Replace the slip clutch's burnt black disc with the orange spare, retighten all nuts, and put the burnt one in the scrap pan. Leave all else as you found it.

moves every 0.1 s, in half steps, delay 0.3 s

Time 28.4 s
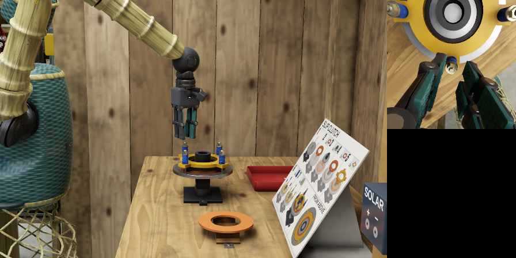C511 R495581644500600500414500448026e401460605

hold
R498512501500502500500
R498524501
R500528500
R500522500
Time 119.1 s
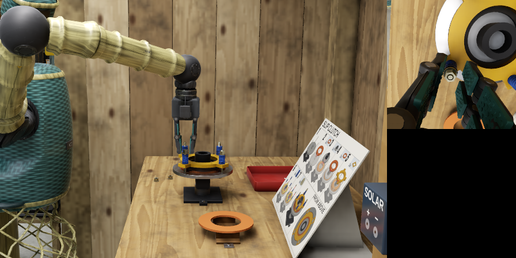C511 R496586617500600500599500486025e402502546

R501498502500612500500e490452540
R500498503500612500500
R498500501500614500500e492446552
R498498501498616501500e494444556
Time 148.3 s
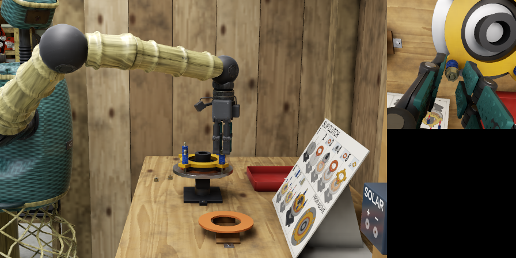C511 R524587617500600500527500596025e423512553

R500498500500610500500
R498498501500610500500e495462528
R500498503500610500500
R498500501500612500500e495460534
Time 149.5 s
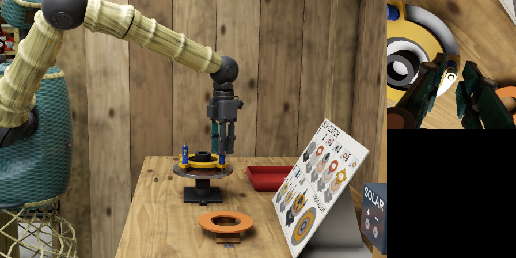C511 R524587617500600500538500408025e420487574

R498498501498616501500e501458577
R500498500499616498500
R500500500499616498500
R498500501500616500500e504470590
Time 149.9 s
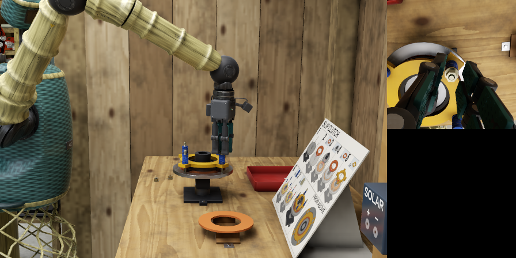C511 R524587617500600500454500411025e419477588

R500500503500618500500
R500500500498616501500e508480591
R500498500498616501500
R500500500500608500500
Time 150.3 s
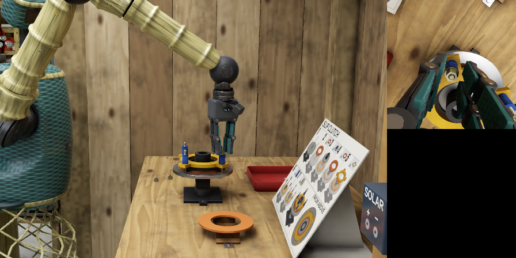C511 R524587617500600500402500479025e420469607

R498500501500568500500
hold
hold
hold
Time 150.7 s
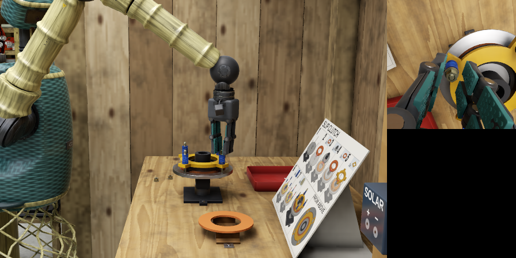C511 R524586617500600500417500556025e422466627

R501500502499500498475
hold
hold
hold
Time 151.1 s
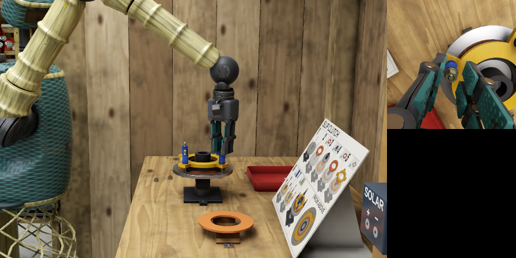C511 R524586617500600500419500559025e422466629

R500498500500492500500
R500498500500452500500e496504453
R500498500500410500500
R500498500501390502500e491514402
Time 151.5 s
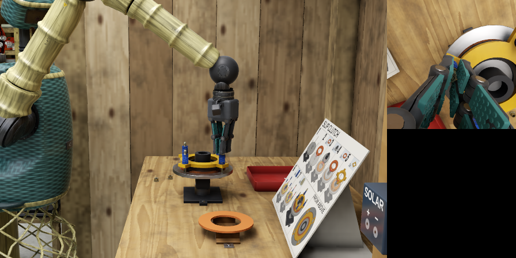C511 R524587617500600500419500559008e422466630

R500498500501384502500
R500498500501386502500
R500498500501384502500e494530402
R500498500503386500500
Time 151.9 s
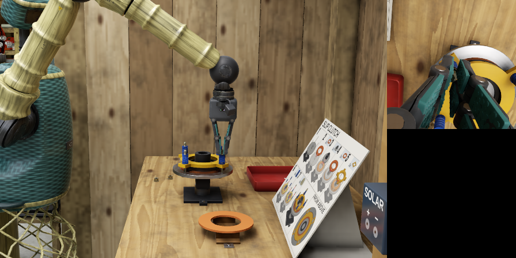C511 R524587617500600499400500498008e420467616

R500498500503386500500
R501498502501388502500e501542416
R501496502501386502500
R501496502501384502500
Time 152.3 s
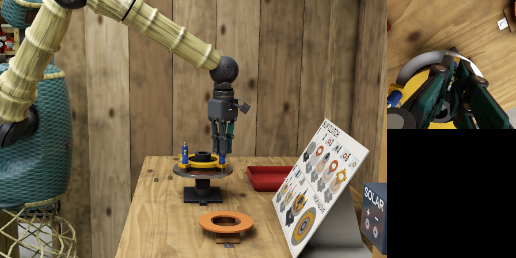C511 R524587617500600499437500422008e419473596

R500496500503386500500e502550429
R500496500503388500500
R500496500501386502500e505552439
R501496502500386500500
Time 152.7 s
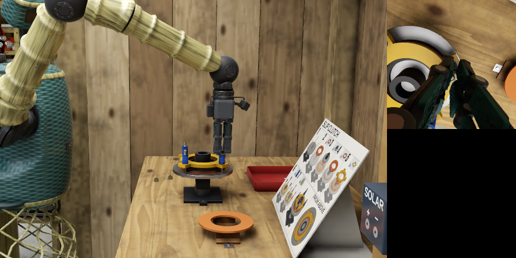C511 R524587617500600499517499402008e419482581

R501496502501386502500
R501496502501388502500e507548457
R500496500500390500500
R500496500502392499500
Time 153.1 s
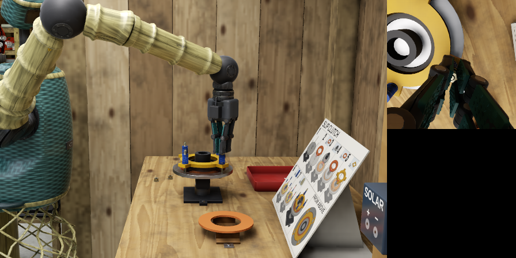C511 R524587617500600500585500448008e420492568

R500496500500392500500e505542469
R501496502500390500500
R501496502501390502500
R501496502500390500500e507536478
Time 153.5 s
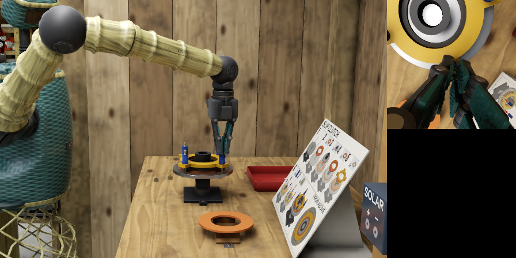C511 R524587617500600500596500527008e421501560

R500496500500392500500
R502496499501412502500
R500496500500444500517e505518490
R501496502500474500500
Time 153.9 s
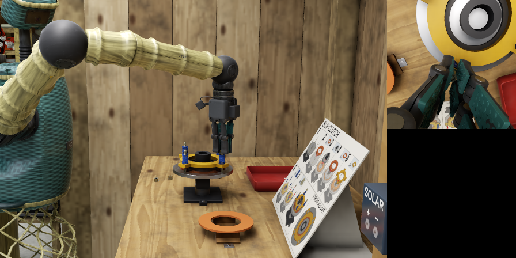C511 R524587617500600500546500589008e423510554

hold
hold
hold
R498498501500528500500
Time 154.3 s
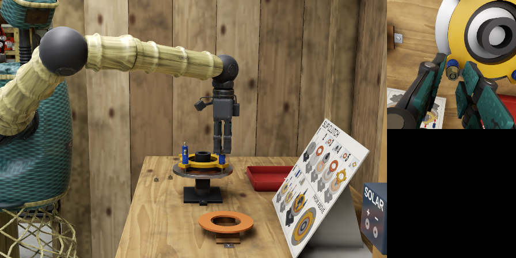C511 R524586616500600500511500599025e423514552

R500500500500570500500
R498500501500598500500e495472515
R500498503500604500500
R498498501500606500500e494468521
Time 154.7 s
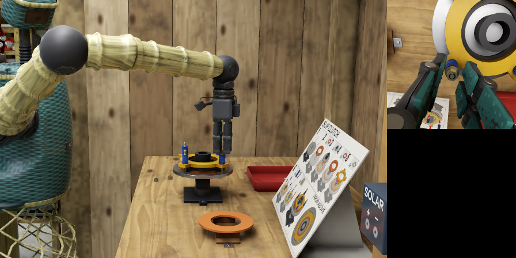C511 R524586617500600500526500597025e423513552

R500498500500608500500
R498500501500610500500e494462527
R500498503500610500500
R498498501498612501500e495458534
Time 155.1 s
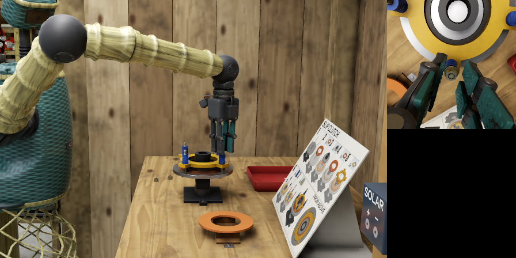C511 R524586617500600500587500549025e422506556

R500498500498612501500
R500500500499610498500e495458539
R500500500499612498500
R500498503500616500500e495454549
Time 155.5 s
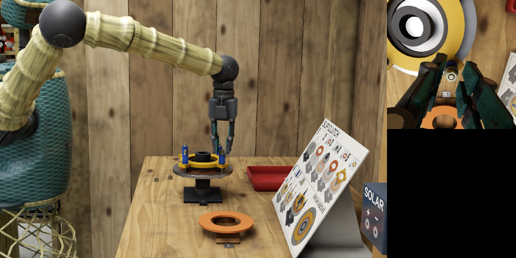C511 R524586617500600500595500470025e421498563

R500498503500618500500
R498500501500616500500e496454559
R500498500500616500500
R500498500498616501500e498456571
